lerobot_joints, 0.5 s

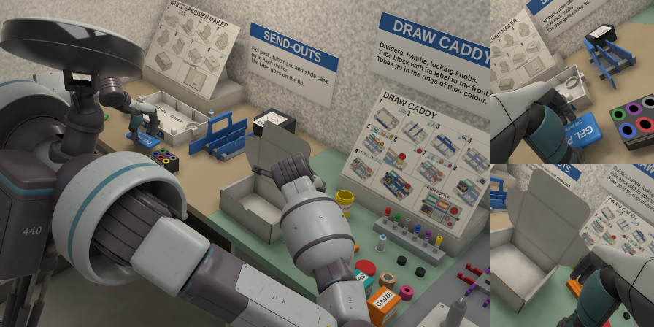R joints 64 54 -45 130 39 -82 50, 631 -181 995, 7 1 -100, 98 16 7, 81, tips 21 7 153, 30 108 155, 6 109 154. L joints 19 72 -5 115 46 -59 41, 624 511 914, 3 1 -100, -99 -16 -3, 53, tips 22 -21 153, 30 -93 155, 6 -95 154. Torso joints 486. Base. Camera -387 -864 1963, 62 55 -56, 70 -72 7
{"right_j1.pos": 63.6, "right_j2.pos": 53.8, "right_j3.pos": -45.4, "right_j4.pos": 130.0, "right_j5.pos": 38.5, "right_j6.pos": -81.8, "right_j7.pos": 50.3, "right_grip.pos": 68, "right_thumb_x.pos": 21.2, "right_thumb_y.pos": 7.1, "right_thumb_z.pos": 153.4, "right_index_x.pos": 30.2, "right_index_y.pos": 108.4, "right_index_z.pos": 154.8, "right_middle_x.pos": 6.4, "right_middle_y.pos": 108.9, "right_middle_z.pos": 154.3, "left_j1.pos": 19.0, "left_j2.pos": 72.5, "left_j3.pos": -5.1, "left_j4.pos": 114.7, "left_j5.pos": 45.9, "left_j6.pos": -58.9, "left_j7.pos": 41.2, "left_grip.pos": 45, "left_thumb_x.pos": 21.6, "left_thumb_y.pos": -20.6, "left_thumb_z.pos": 153.2, "left_index_x.pos": 29.5, "left_index_y.pos": -93.4, "left_index_z.pos": 154.7, "left_middle_x.pos": 6.1, "left_middle_y.pos": -95.3, "left_middle_z.pos": 154.3, "t1.pos": 486.4, "forward.pos": 0.0, "left.pos": 0.0, "turn_left.pos": 0.0}

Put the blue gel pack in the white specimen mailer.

{"right_j1.pos": 63.6, "right_j2.pos": 53.8, "right_j3.pos": -45.4, "right_j4.pos": 130.0, "right_j5.pos": 38.6, "right_j6.pos": -81.7, "right_j7.pos": 50.2, "right_grip.pos": 68, "right_thumb_x.pos": 21.3, "right_thumb_y.pos": 6.9, "right_thumb_z.pos": 153.4, "right_index_x.pos": 30.5, "right_index_y.pos": 107.6, "right_index_z.pos": 154.6, "right_middle_x.pos": 6.4, "right_middle_y.pos": 109.0, "right_middle_z.pos": 154.3, "left_j1.pos": 26.1, "left_j2.pos": 73.7, "left_j3.pos": -8.7, "left_j4.pos": 117.5, "left_j5.pos": 54.7, "left_j6.pos": -58.9, "left_j7.pos": 30.0, "left_grip.pos": 33, "left_thumb_x.pos": 22.5, "left_thumb_y.pos": -34.7, "left_thumb_z.pos": 151.1, "left_index_x.pos": 29.2, "left_index_y.pos": -83.9, "left_index_z.pos": 152.5, "left_middle_x.pos": 6.3, "left_middle_y.pos": -90.0, "left_middle_z.pos": 153.1, "t1.pos": 486.4, "forward.pos": 0.2, "left.pos": 0.0, "turn_left.pos": 0.0}
